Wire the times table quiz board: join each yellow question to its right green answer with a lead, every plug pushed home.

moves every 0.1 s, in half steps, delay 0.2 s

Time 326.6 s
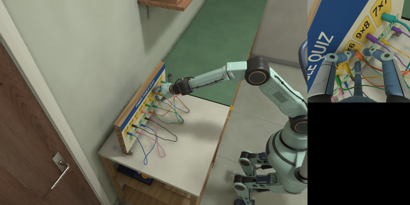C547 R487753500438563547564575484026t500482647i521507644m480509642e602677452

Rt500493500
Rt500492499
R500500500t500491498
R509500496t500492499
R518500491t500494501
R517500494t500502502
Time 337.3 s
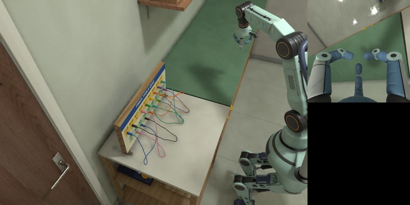C547 R622715562518597513402519491028t500478633i519511633m481511633e642659473

R567484538495532513500
R573484540496532515500
R576484541499534516500
R578484542499532516500
R570484539501528515500
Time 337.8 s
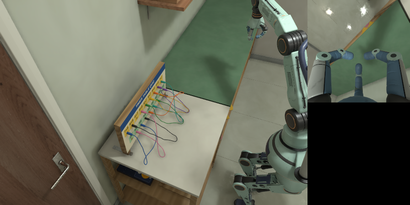C547 R640711572508600504403507522028t500478633i519511633m481511633e649665486

R561486535500524513500
R545490525500516509500
R530496516501510506500
R515496508
R505498502500502500500
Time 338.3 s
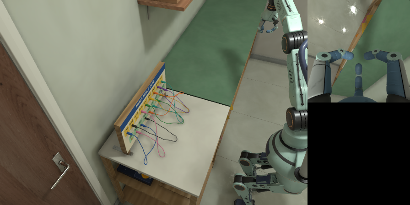C547 R658707582495600503411495545028t500478633i519511633m481511633e661674499

hold
hold
hold
B500501500
B500503500
B500505500
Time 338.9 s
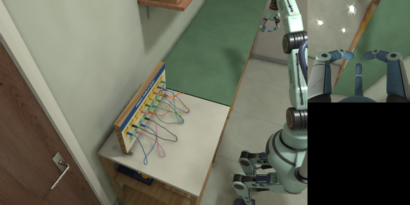C547 R660706583494600503412493547028t500478633i519511633m481511633e662675500

B500508500
B500510500
B500512500
B500514500
B500516500
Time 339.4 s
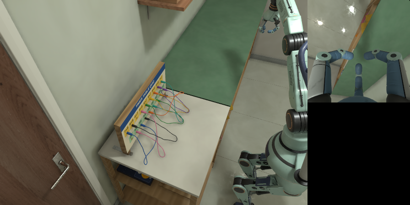C547 R658706580494600503412493547028t500478633i519511633m481511633e661675498

B500518500
B500520500
B499521500
B499523500
B500525500
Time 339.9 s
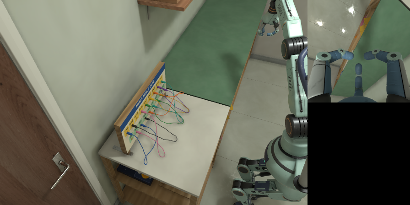C547 R654706571494600503412493547028t500478633i519511633m481511633e657675489

B500527499
B500528499
B500531500
B499532500
B499533500
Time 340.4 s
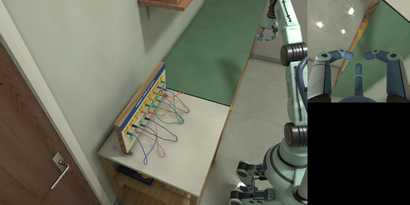C547 R648707558494600503412493547028t500478633i519511633m481511633e651675477

B500534500
B500535500
B500536500
B499537500
B499539500
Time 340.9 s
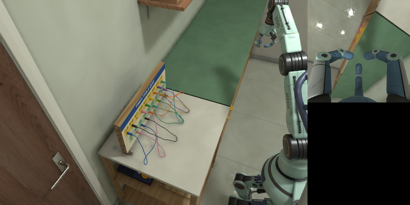C547 R640706541494600503412493547028t500478633i519511633m481511633e644675460

B500538499
B500539499
B500539500
B499540500
B499541500
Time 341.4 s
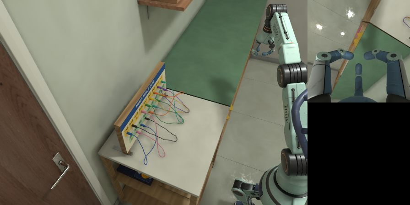C547 R631707522494600503412493548028t500478633i519511633m481511633e635675441

B500541500
B500540500
B500540500
B499540500
B499540499
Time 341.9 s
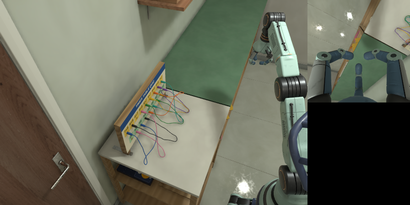C547 R622707502494600503412493548028t500478633i519511633m481511633e626675421

B500540499
B500539500
B500537500
B499537500
B499536500
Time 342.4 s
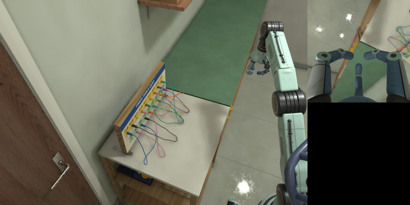C547 R613706483494600503412493548028t500478633i519511633m481511633e616675402

B500535500
B500534500
B500532500
B499531499
B499530499
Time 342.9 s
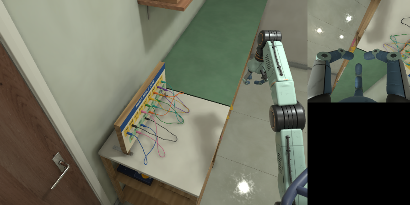C547 R605706465494600503412493548028t500478633i519511633m481511633e608675384

B500529500
B500527500
B500525500
B500523500
B500522500
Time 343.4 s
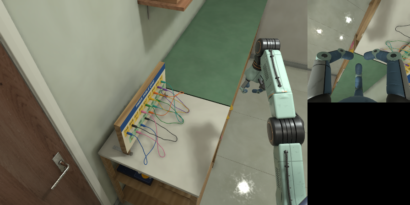C547 R598706451494600503412493548028t500478633i519511633m481511633e601675369

B500520500
B500517500
B499515500
B499514500
B500512500
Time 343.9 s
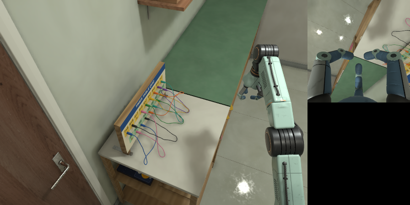C547 R594706441494600503412493548028t500478633i519511633m481511633e596675359

B500509500
B500507500
B500505500
B500503500
B501502500
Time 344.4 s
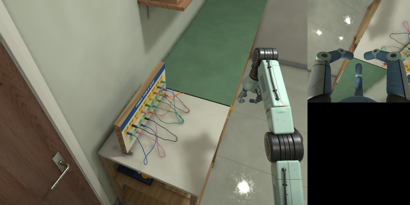C547 R592706436494600503412493548028t500478633i519511633m481511633e594675353

B505505500
B511511500
B517518500
B522525499
B526529499
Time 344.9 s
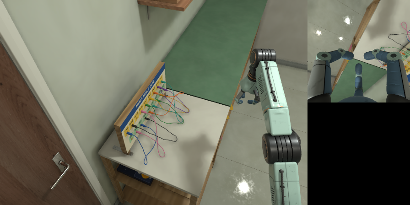C547 R588707435494600503412493548028t500478633i519511633m481511633e591675352

B529532500
B531534500
B531534500
B530533500
B528531500
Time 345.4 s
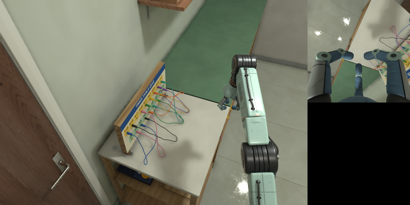C547 R567706426494600503413493548028t500478633i519511633m481511633e571675344

B524527499
B519521499
B514515500
B509509500
B504503500
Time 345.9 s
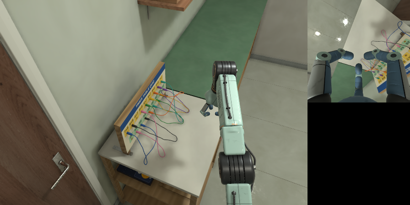C547 R549706418494600503413493548028t500478633i519511633m481511633e552675336

B506500500
B513499500
B522499500
B530500500
B538501500
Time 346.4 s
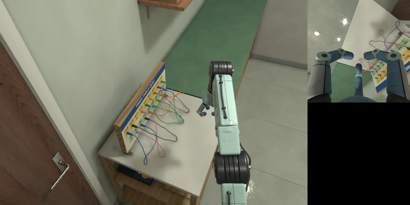C547 R544706420494600503413493548028t500478633i519511633m481511633e547675336

B545501500
B551500499
B555500499
B560500500
B564500500
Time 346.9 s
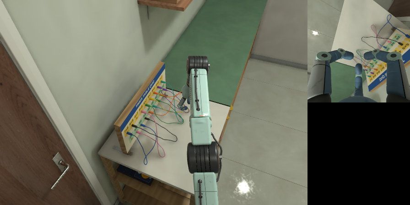C547 R523706430494600503413493548028t500478633i519511633m481511633e527675346

B568500499
B570500499
B570500500
B571500500
B569500499
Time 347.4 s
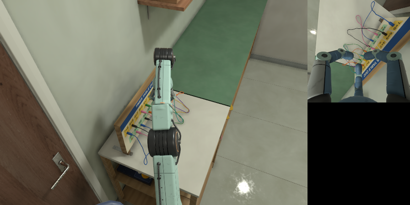C547 R490706446494600503413493548028t500478633i519511633m481511633e496675361

B568500499
B566500499
B562500500
B558500500
B552500500
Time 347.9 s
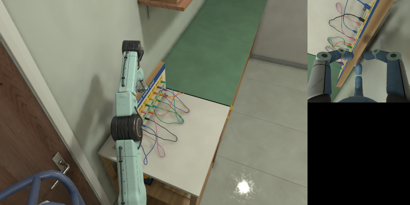C547 R458706462494600503413493549028t500478633i519511633m481511633e462675378

B546500499
B540500499
B532500500
B525500500
B517500500
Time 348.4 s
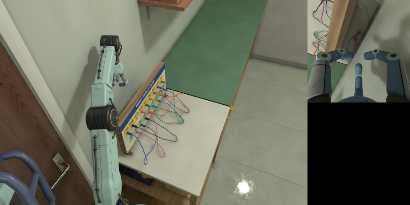C547 R434707474494600503413494549028t500478633i519511633m481511633e438675390

B509500500
hold
hold
hold
hold
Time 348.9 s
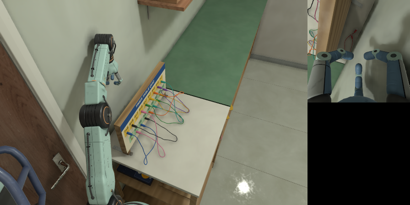C547 R429706476494600503413493549028t500478633i519511633m481511633e430675393

hold
R503518501500498500500
R504540500
R504562500500496500500
R504578500
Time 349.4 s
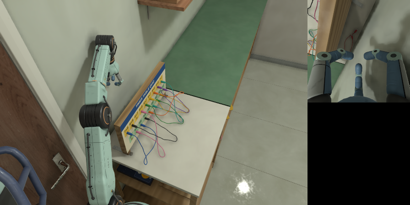C547 R429709476494600503413493548028t500478633i519511633m481511633e430674393

R504590498500496500500
R503598496
R500600496
R498600496
R498598496
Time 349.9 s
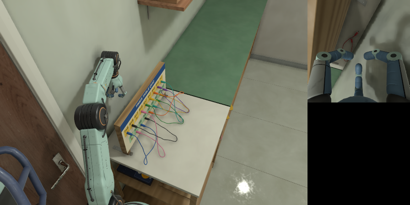C547 R430732476494600503411493545028t500478633i519511633m481511633e428670388

R498600496
R498600496
R498598496
R498598496
R498598496
